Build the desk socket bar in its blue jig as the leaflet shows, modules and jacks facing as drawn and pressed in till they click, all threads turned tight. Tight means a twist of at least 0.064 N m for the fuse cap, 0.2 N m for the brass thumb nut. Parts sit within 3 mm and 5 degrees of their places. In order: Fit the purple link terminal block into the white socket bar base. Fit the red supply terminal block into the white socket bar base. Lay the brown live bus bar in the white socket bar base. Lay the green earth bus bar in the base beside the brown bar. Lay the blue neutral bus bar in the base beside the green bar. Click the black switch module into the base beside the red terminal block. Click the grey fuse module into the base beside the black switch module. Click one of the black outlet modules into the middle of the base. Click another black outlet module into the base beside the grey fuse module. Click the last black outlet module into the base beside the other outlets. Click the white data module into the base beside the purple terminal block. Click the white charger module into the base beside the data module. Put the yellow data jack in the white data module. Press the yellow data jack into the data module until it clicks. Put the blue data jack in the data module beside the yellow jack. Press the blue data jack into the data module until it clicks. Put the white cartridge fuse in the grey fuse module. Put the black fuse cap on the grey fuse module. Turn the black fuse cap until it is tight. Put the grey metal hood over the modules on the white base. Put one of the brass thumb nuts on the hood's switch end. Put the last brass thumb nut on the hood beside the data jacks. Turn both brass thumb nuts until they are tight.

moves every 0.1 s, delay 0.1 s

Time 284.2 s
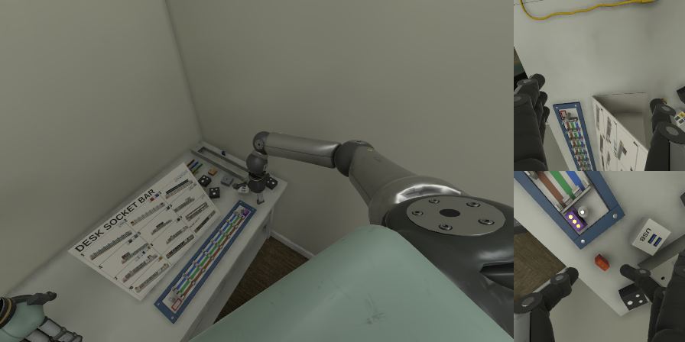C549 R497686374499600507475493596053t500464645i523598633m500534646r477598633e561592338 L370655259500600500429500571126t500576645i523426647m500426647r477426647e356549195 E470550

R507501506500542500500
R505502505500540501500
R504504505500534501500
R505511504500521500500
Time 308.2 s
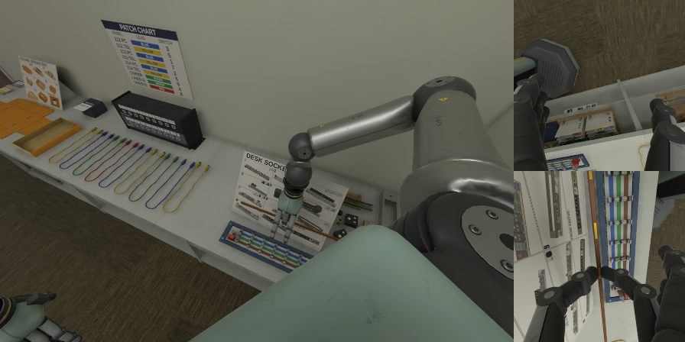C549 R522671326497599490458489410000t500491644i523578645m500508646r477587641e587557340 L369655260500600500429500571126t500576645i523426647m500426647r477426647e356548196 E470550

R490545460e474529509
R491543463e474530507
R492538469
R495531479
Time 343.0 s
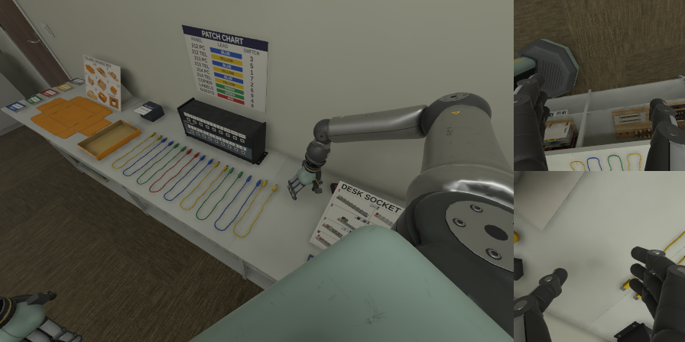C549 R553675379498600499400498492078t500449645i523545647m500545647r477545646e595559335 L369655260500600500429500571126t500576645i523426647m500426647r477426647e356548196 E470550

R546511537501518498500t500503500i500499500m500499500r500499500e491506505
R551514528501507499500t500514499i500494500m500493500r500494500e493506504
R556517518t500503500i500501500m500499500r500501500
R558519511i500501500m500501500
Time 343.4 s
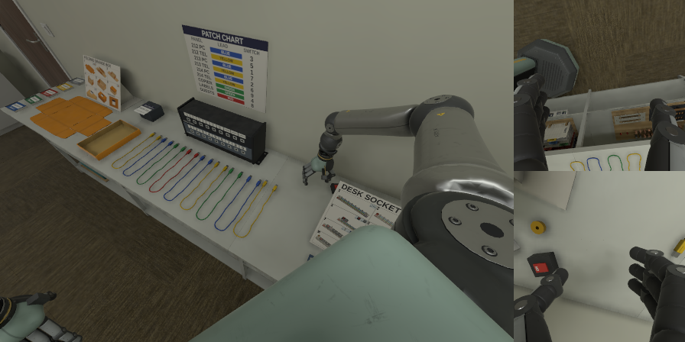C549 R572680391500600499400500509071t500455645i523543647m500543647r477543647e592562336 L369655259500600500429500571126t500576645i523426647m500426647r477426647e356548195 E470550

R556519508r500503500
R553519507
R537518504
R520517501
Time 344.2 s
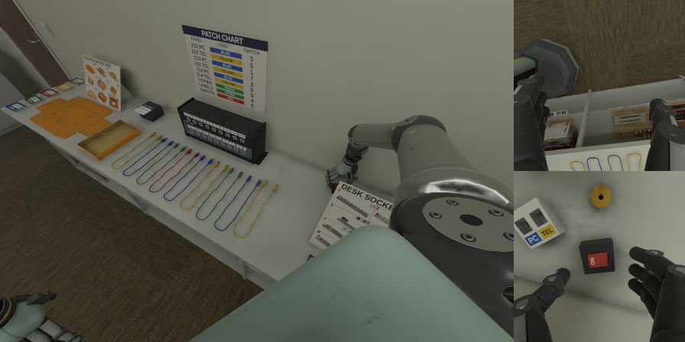C549 R598692395500600500400500508075t500453645i523545647m500545647r477545647e588572336 L369655259500600500429500571126t500576645i523426647m500426647r477426647e356548196 E470550

R500499499
R500502498500499500500t500503500i500497500m500497500r500497500
R501507496500497500500t500505500i500495500m500495500r500495500
R501511496500496501500
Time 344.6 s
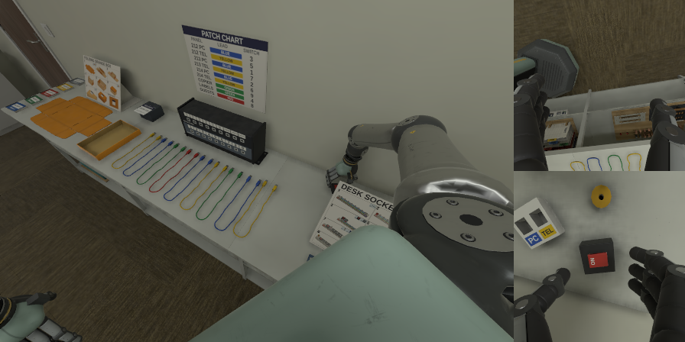C549 R598693395500600500400500507073t500454645i523544647m500544647r477544647e588573336 L369655259500600500429500571126t500576645i523426647m500426647r477426647e356548196 E470550

R501512496t500504500i500495500m500495500r500495500
R500512497t500504500i500495500m500495500r500495500
R500512498t500505500i500495500m500495500r500495500
R499509499i500495500m500495500r500495500
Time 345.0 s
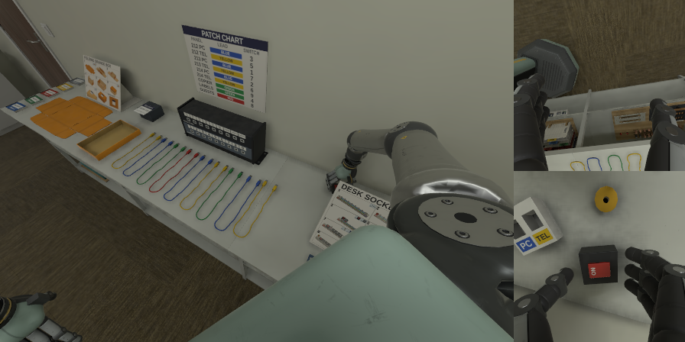C549 R599700394499600500400499504061t500459645i523538647m500538647r477538647e584578336 L369655260500600500429500571126t500576645i523426647m500426647r477426647e356548196 E470550

R500503499t500505500i500495500m500495500r500495500
Rt500505500i500495500m500495500r500495500
Rt500505500i500495500m500495500r500495500
Rt500505500i500495500m500495500r500495500
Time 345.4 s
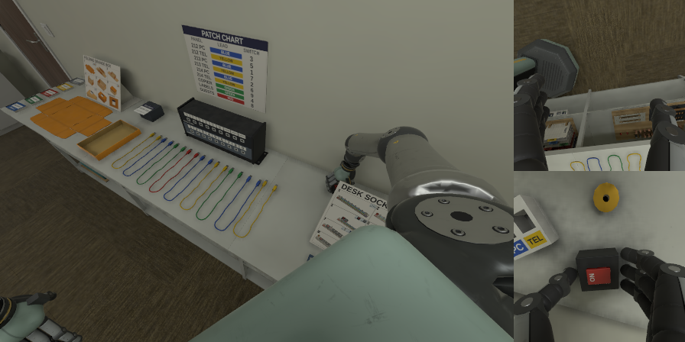C549 R599701394499600500400499504051t500464645i523533647m500533647r477533647e583580336 L369655259500600500429500571126t500576645i523426647m500426647r477426647e356548196 E470550

Rt500505500i500495500m500495500r500495500
Rt500505500i500495500m500495500r500495500
Rt500502500i500499500m500499500r500499500
Rt500511498i500496499m500495499r500496499
Rt500521494i500491498m500490498r500491498
Rt500529490i500486496m500486496r500486496
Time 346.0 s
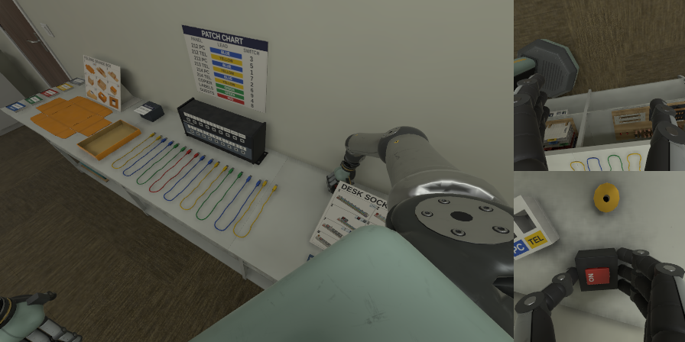C549 R599701394499600500400499504044t500467645i523529647m500529647r477529647e583580336 L369655259500600500429500571126t500576645i523426647m500426647r477426647e356548196 E470550

R500494499m500485496
R499482499i500484496m500484496r500484496
R489473497501499500500t500527491
R469473492501495500500e518468500
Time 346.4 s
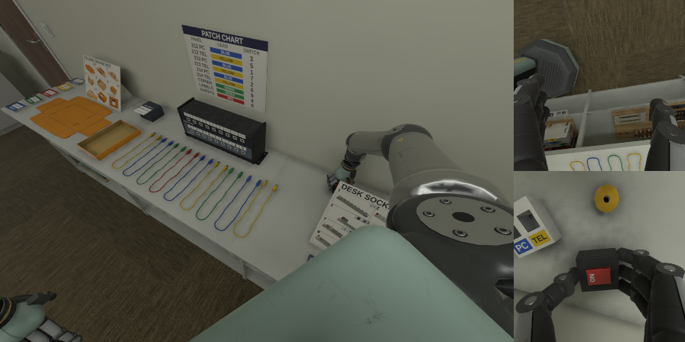C549 R598696394500600500400500504043t500468645i523529647m500529647r477529647e589573335 L369655259500600500429500571126t500576645i523426647m500426647r477426647e356548195 E470550

R450476489500492500500
R441479488499491500500
R438480487499490500500
R438482485500490500500
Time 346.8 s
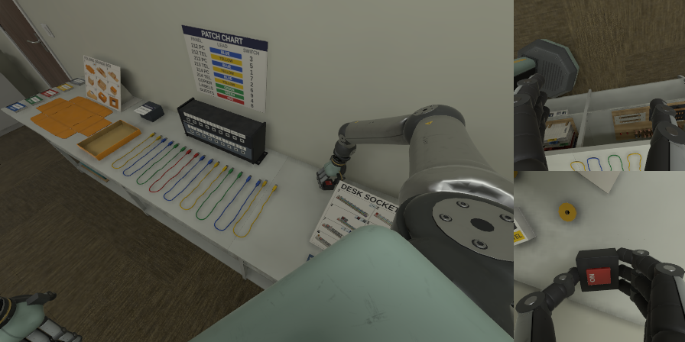C549 R573686389500600500400500490043t500468645i523529647m500529647r477529647e592563336 L369655260500600500429500571126t500576645i523426647m500426647r477426647e356548196 E470550

R440484481500488500500
R440486475500484500500e487492509
R444489469500479500500e486493509
R447492463500473500500e485496509
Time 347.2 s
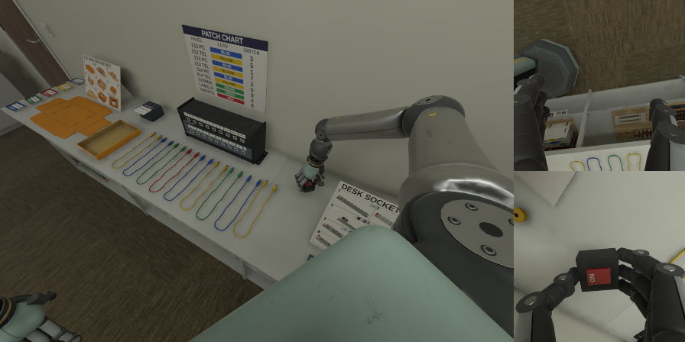C549 R547680380500600501406500467043t500468645i523529647m500529647r477529647e588560339 L369655259500600500429500571126t500576645i523426647m500426647r477426647e356548196 E470550

R449495457499469500500e483498509
R453496455499468500500e480499510
R454497454499468501500
R454498454500468501500
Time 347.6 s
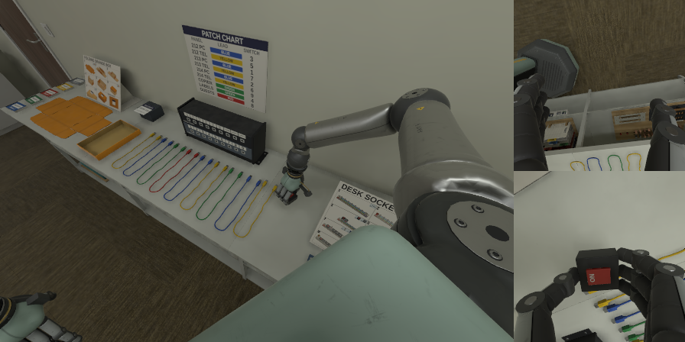C549 R528679363500600500428500431043t500468645i523529647m500529647r477529647e580559343 L369655260500600500429500571126t500576645i523426647m500426647r477426647e356548196 E470550

R454498454500469500500
R454498454499469500500e458503513
R452498453499468500500e451504512
R454497454500469500500e447505509
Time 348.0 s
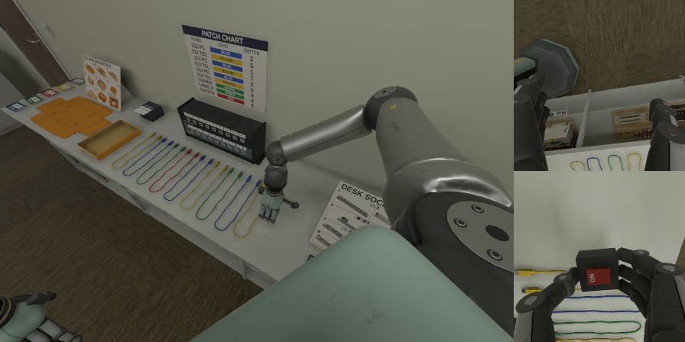C549 R504678342500600500473500404043t500468645i523529647m500529647r477529647e563561348 L369655260500600500429500571126t500576645i523426647m500426647r477426647e356548196 E470550

R454498453500468500500e443506506
R454498453500468501500e440505502
R455498454499469501500
R456497456500470500500
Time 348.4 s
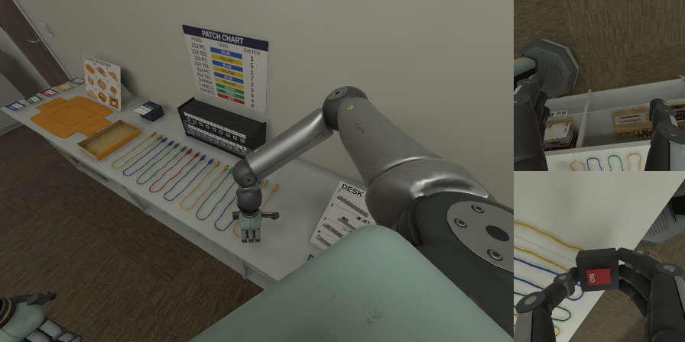C549 R486677324500600500515500401043t500468645i523529647m500529647r477529647e539563349 L370655259500600500429500571126t500576645i523426647m500426647r477426647e357548196 E470550

R462500461500474500500
R473506472500482500500
R485507484500490501500
hold
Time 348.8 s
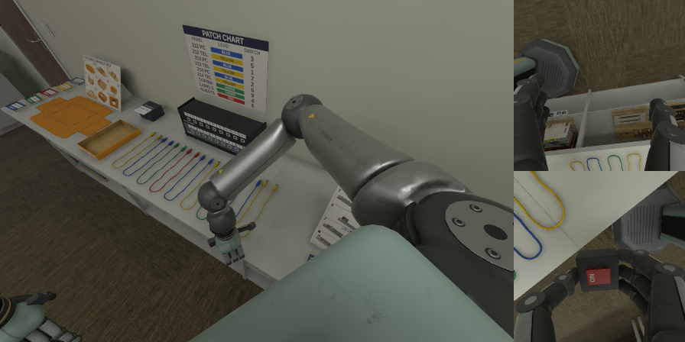C549 R472679310501600500547499412043t500468645i523529647m500529647r477529647e521567346 L370655260500600500429500571126t500576645i523426647m500426647r477426647e357548196 E470550

R501500499
hold
hold
B500500498
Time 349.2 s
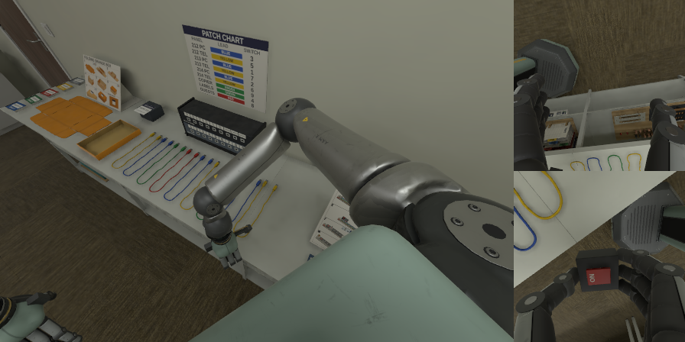C549 R470679309500600500549500413043t500468645i523529647m500529647r477529647e521567345 L370655260500600500429500571126t500576645i523426647m500426647r477426647e356548196 E470550

B500500492
B500500483
B500499474
B500499465
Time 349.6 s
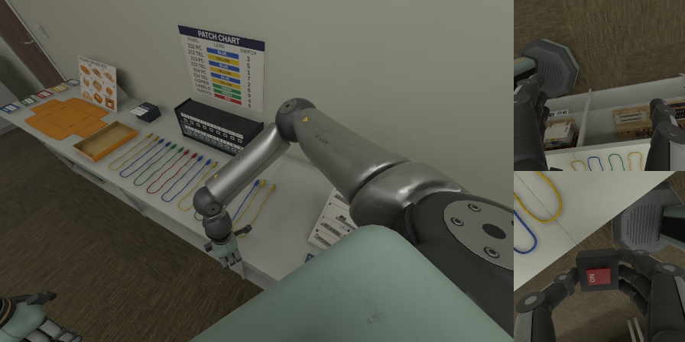C549 R471679309500600500549500413043t500468645i523529647m500529647r477529647e521567346 L370655260501600500429500571126t500576645i523426647m500426647r477426647e357548196 E470550

B500499456
B500499448
B500499442
B500499435
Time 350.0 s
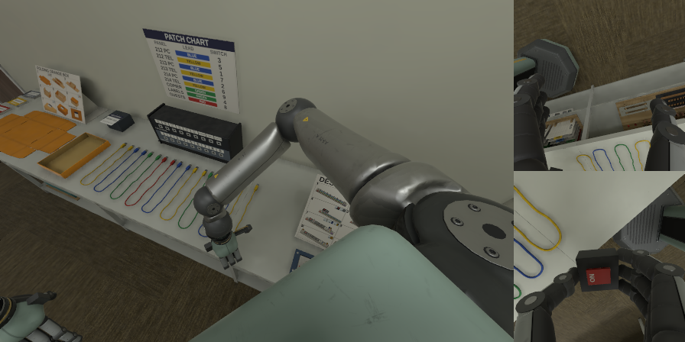C549 R471679309500600499549500413043t500468645i523529647m500529647r477529647e524567345 L370655260500600500429500571126t500576645i523426647m500426647r477426647e356548199 E470550

B500499430
B500499424
B500499421
B500498420
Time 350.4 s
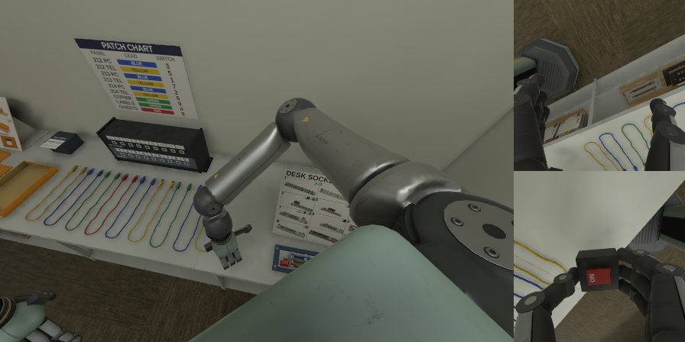C549 R471679309500600500549500413043t500468645i523529647m500529647r477529647e521567345 L370655260500600500429500571126t500576645i523426647m500426647r477426647e357548196 E470550

B500498420
B500498419
B500499421
B500499424
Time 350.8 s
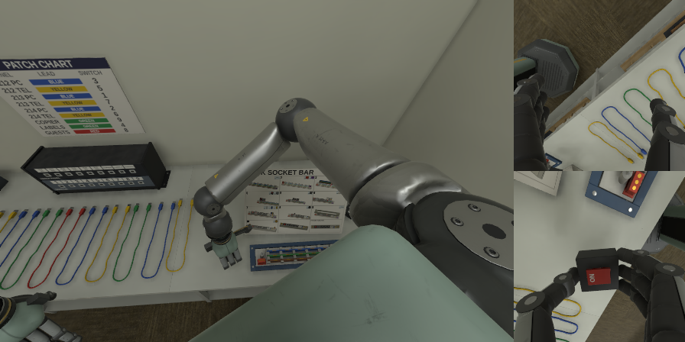C549 R470679309500600499549500413043t500468645i523529647m500529647r477529647e521567345 L370655259500600500429500571126t500576645i523426647m500426647r477426647e357548196 E470550

B499499427
B499498431
B500499437
B500499443
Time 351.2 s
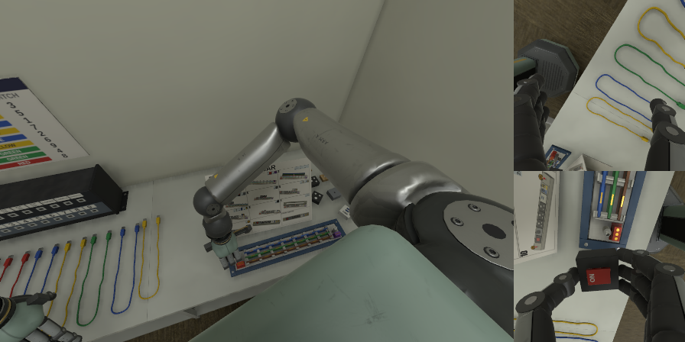C549 R471679309500600500549500413043t500468645i523529647m500529647r477529647e524567345 L370655259500600500429500571126t500576645i523426647m500426647r477426647e356548199 E470550

B500499451
B500499459
B500500468
B500500476
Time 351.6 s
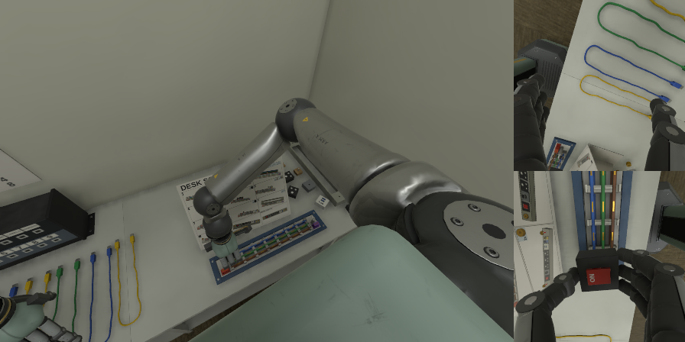C549 R470679309500600499549500413043t500468645i523529647m500529647r477529647e521567345 L370655259500600500429500571126t500576645i523426647m500426647r477426647e356548195 E470550

B500500487
hold
hold
R503507499
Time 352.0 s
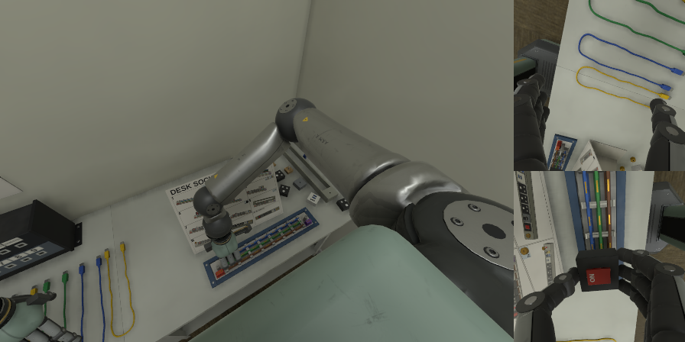C549 R470679309500600499549500413043t500468645i523529647m500529647r477529647e521567345 L370655259500600500429500571126t500576645i523426647m500426647r477426647e357548196 E470550

R505515498
R504518499
R502517500500501500500
R502511500
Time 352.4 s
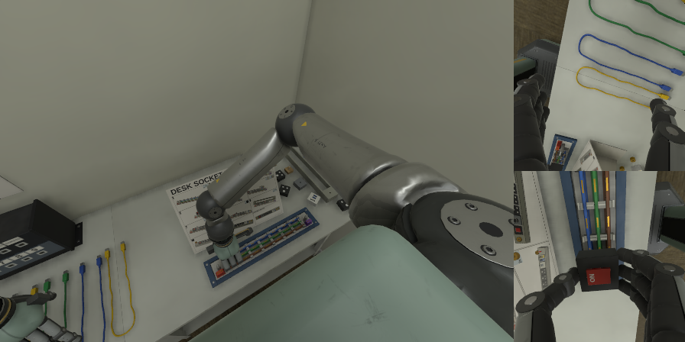C549 R471686308500600499548499412043t500468645i523529647m500529647r477529647e521572344 L370655260500600500429500571126t500576645i523426647m500426647r477426647e357548196 E470550

R501503499
hold
hold
hold
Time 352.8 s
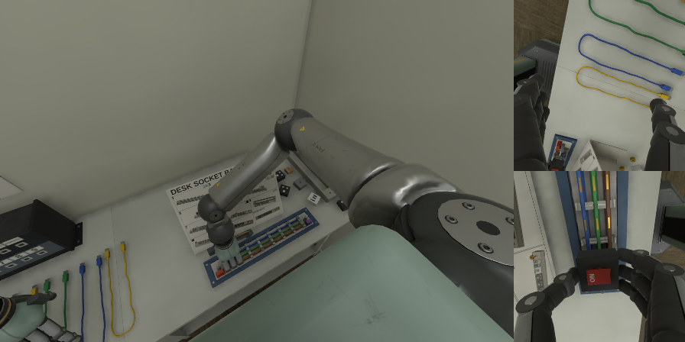C549 R471687308500600499548499412043t500468645i523529647m500529647r477529647e521573344 L370655260500600500429500571126t500576645i523426647m500426647r477426647e357548196 E470550

hold
R502499500
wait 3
R502503499501499498500
R503507498501499497500
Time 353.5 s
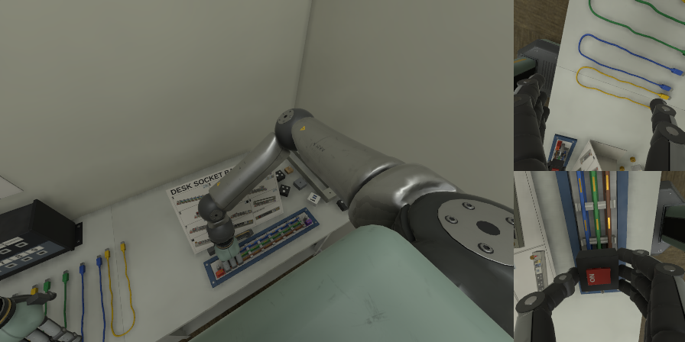C549 R472688308501600500548499412043t500468645i523529647m500529647r477529647e520573344 L370655260500600500429500571126t500576645i523426647m500426647r477426647e356548196 E470550

R502511498
R502512500
R502511500
R502509499
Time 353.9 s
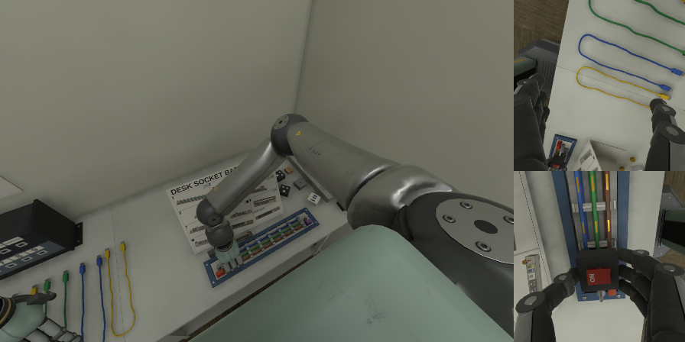C549 R472693308503600500548499413043t500468645i523529647m500529647r477529647e519576342 L370655260500600500429500571126t500576645i523426647m500426647r477426647e357548196 E470550

R501507500
R501505499
R501503499
hold
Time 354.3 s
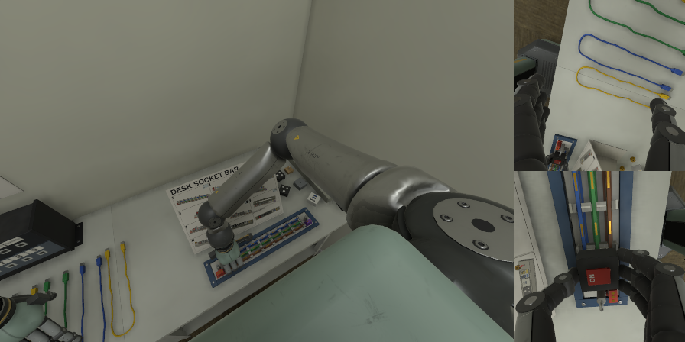C549 R472695308503600500549499413043t500468645i523529646m500529647r477529647e518578342 L370655260500600500429500571126t500576645i523426647m500426647r477426647e357548196 E470550

hold
R502497500
R502493500
hold
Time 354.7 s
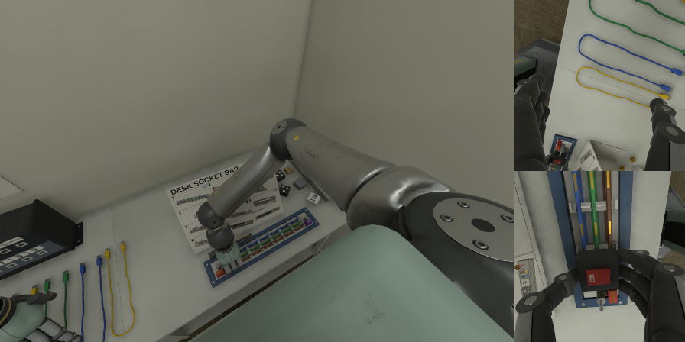C549 R472694308503600500549499413043t500468645i523529646m500529647r477529647e518577342 L370655260500600500429500571126t500576645i523426647m500426647r477426647e357548196 E470550

R501497499
hold
hold
R501500500499500501500
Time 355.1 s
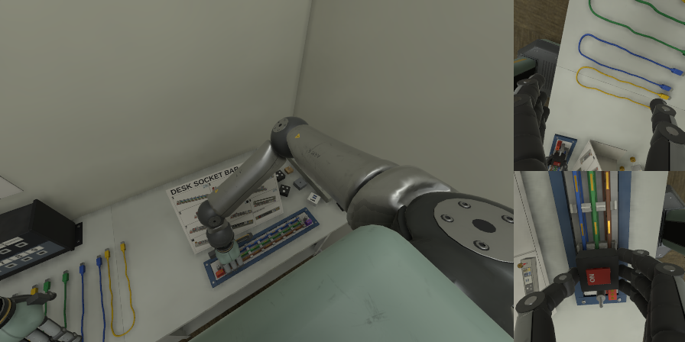C549 R472693308503600500549499413043t500468645i523529646m500529647r477529647e519577342 L370655260500600500429500571126t500576645i523426647m500426647r477426647e357548196 E470550

R501501500498500501500
R501502500
R501502500
R501501499
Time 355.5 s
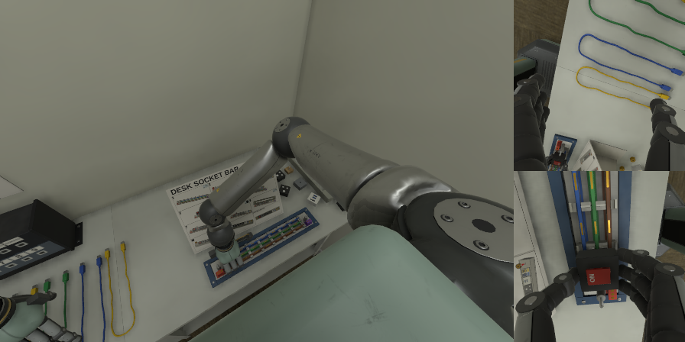C549 R472694308502600499548498413043t500468645i523529646m500529647r477529647e519577342 L370655260500600500429500571126t500576645i523426647m500426647r477426647e357548196 E470550

hold
R502499499
hold
hold
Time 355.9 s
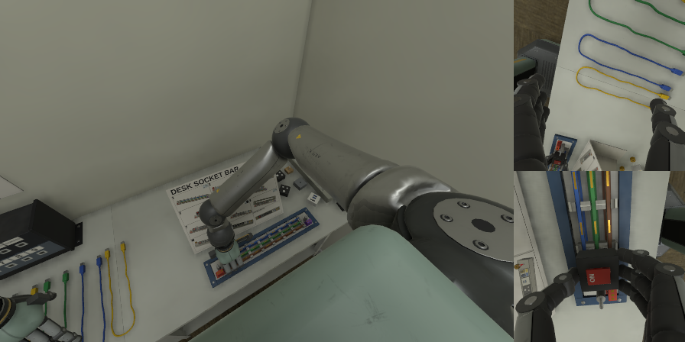C549 R472694308502600499549498413043t500468645i523529646m500529647r477529647e520577342 L370655260500600500429500571126t500576645i523426647m500426647r477426647e357548196 E470550

R502499501
hold
R501500500
R500500499m500483495
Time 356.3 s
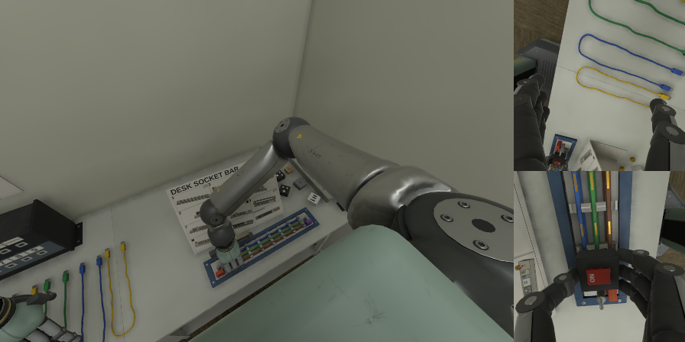C549 R472695308502600499549498413043t500468645i523529646m500529647r477529647e520577342 L370655260500600500429500571126t500576645i523426647m500426647r477426647e357548196 E470550

hold
R501501499
R501503499
hold
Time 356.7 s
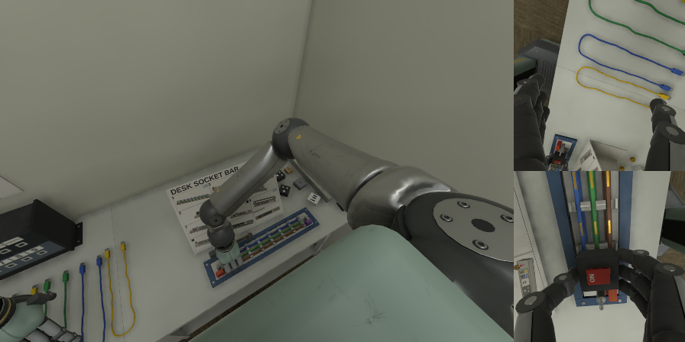C549 R472695308502600499549498413043t500468645i523529646m500529647r477529647e519578342 L370655260500600500429500571126t500576645i523426647m500426647r477426647e357548196 E470550

hold
R502499500
hold
R502500500
R502503500
R502505500
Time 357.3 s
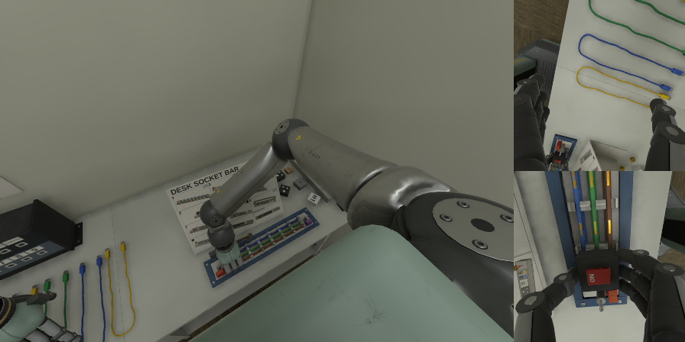C549 R472696308502600499549498413043t500468645i523529646m500529647r477529647e520578342 L370655260500600500429500571126t500576645i523426647m500426647r477426647e357548196 E470550

R502507500
R502509500
R502509500t500527490m500485496
hold
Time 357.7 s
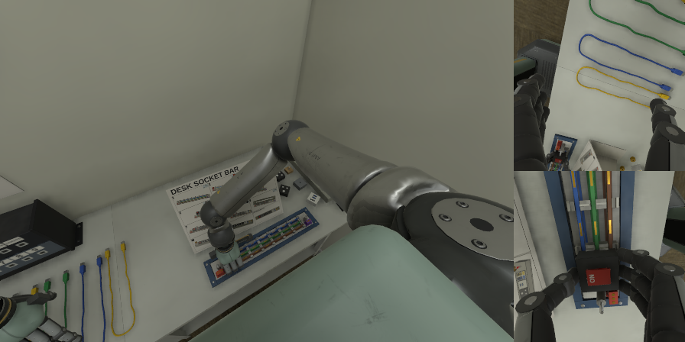C549 R471697309502600499549498413043t500469645i523529646m500529646r477529646e519579342 L370655260500600500429500571126t500576645i523426647m500426647r477426647e356548197 E470550

hold
R502502500t500514497i500492499m500492499r500492499e498498500
R502496500t500500501i500500501m500500501r500500501
R502495500i500501500m500501500r500501500
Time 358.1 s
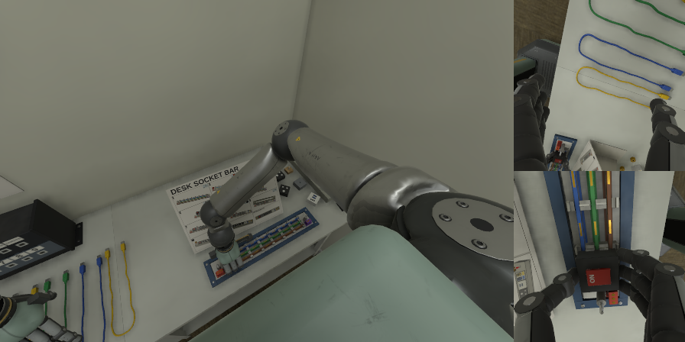C549 R472696308502600498549497413044t500468644i523529647m500529646r477529647e519578342 L370655260500600500429500571126t500576645i523426647m500426647r477426647e356548196 E470550

Rt500499500
R502496499i500501499m500501499r500501499
hold
Rt500496500i500505500m500505500r500505500
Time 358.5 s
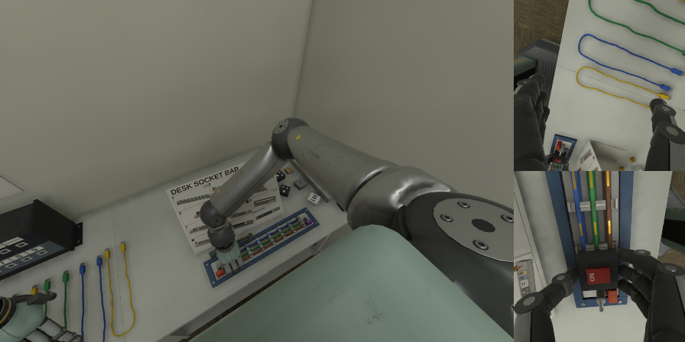C549 R472695308502600499548498413048t500465645i523531646m500531646r477531646e519577342 L370655260500600500429500571126t500576645i523426647m500426647r477426647e357548196 E470550

Rt500494499i500507500m500507500r500507500
Rt500493499
Rt500496500
R501498500t500499500
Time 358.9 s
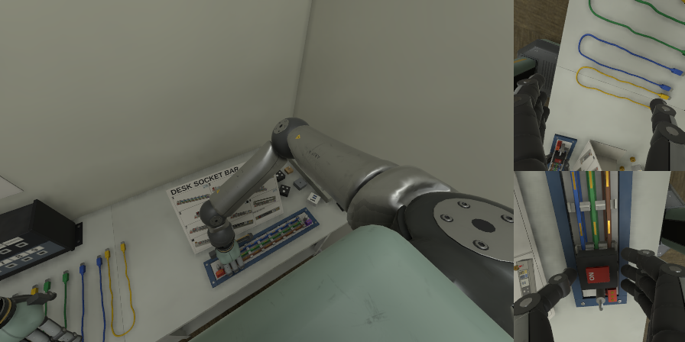C549 R472695308502600499549498413059t500460644i523537646m500537646r477537646e519577342 L370655260500600500429500571126t500576645i523426647m500426647r477426647e357548196 E470550

R502488500t500497500i500504500m500504500r500504500
R504477502500501501500t500494500i500508500m500507500r500507500
R515471510500507501500t500493500i500508500m500508500r500508500
R528471520500515500500
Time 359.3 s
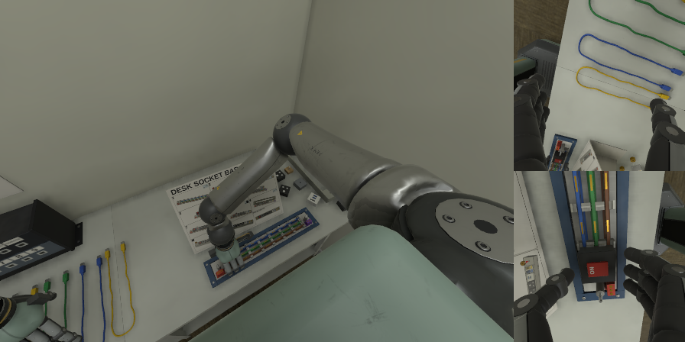C549 R473689309501600499547498412067t500457644i523542646m500541646r477541646e524572345 L370655260500600500429500571126t500576645i523426647m500426647r477426647e357548196 E470550

R539478531500525500500
R546487538500534500500e559487510
R548492540500538500500e560488505
R548492539500538500500e561488500
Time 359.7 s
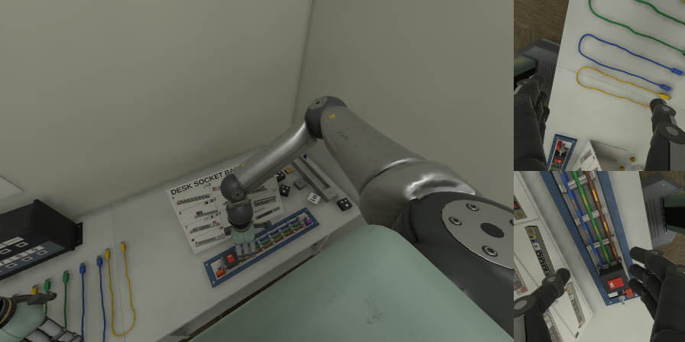C549 R490680323501600498507498400075t500453644i523545646m500545646r477545646e549565349 L370655260500600500429500571126t500576645i523426647m500426647r477426647e356548196 E470550

R548492539500538500500
R548492539500538500500
R547491540501538500500
R547491541501539499500
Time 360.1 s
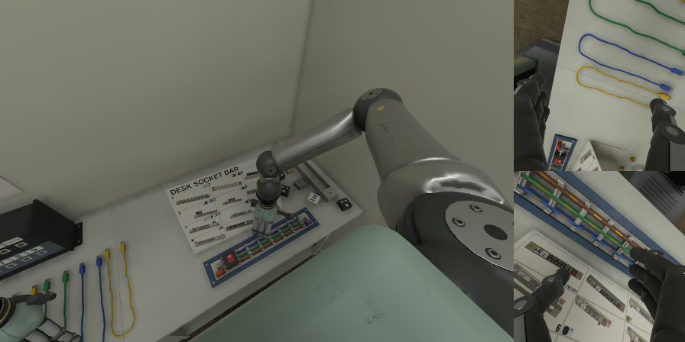C549 R513676342499600499445499417075t500453644i523545646m500545646r477545646e575561345 L370655259500600500429500571126t500576645i523426647m500426647r477426647e356548196 E470550

R547492540500538499500e540490485
R547492540500538500500e534489485
R547493541501539500500
R545495542501539499500
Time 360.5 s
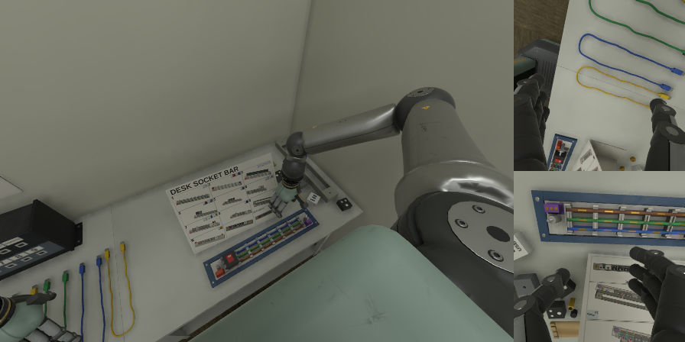C549 R531673358499600499411499455075t500453644i523545646m500546646r477545646e590557338 L369655260500600500429500571126t500576645i523426647m500426647r477426647e356548196 E470550

R540501543500539499500
R534509547500541499500
R525518549500540499500
R517525551501540499500
